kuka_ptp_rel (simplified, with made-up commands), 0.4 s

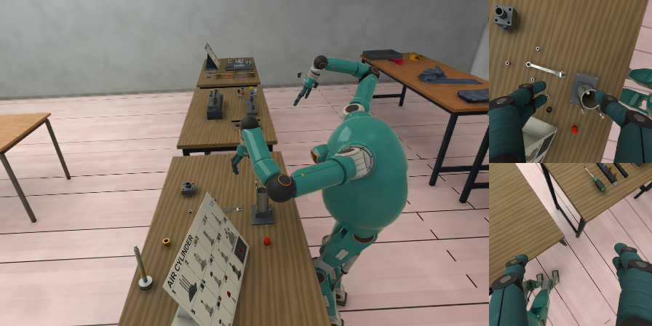R joints 83 126 -45 125 -68 84 -50, 329 -424 343, 41 -8 -91, -18 -98 0, 126, tips 0 -75 146, 12 74 147, -12 74 147. L joints 77 73 -40 111 -80 95 -92, 442 218 242, 14 -21 -97, -86 -52 -1, 72, tips 0 45 145, 12 -44 147, -12 -44 147. Torso joints 478. Base. Camera 63 1290 940, 29 -81 -51, -95 -32 -3

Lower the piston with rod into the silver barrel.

R: PTP_REL {A1 0.01, A2 0.24, A3 -0.27, A4 -0.06, A5 0.07, A6 -0.23, A7 -0.31}
L: PTP_REL {A1 0.16, A2 -0.14, A3 -0.07, A4 0.06, A5 -0.05, A6 0.08, A7 0.21}
L: GRIP(71.7)
SET_base({forward 6.4, left 37.1, turn_left -1.42})
